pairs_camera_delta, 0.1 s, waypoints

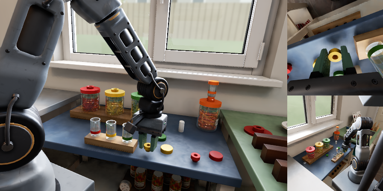R 15 158 565, -6 96 26, -91 -16 38, 26. Base. Camera 338, 5 -96 -27

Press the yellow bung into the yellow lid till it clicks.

position x=-1 y=-41 z=-4 rotation rx=-0.1 ry=+0.4 rz=-0.3 grip=-13 | base forward=-1 left=+0 turn_left=+0.0
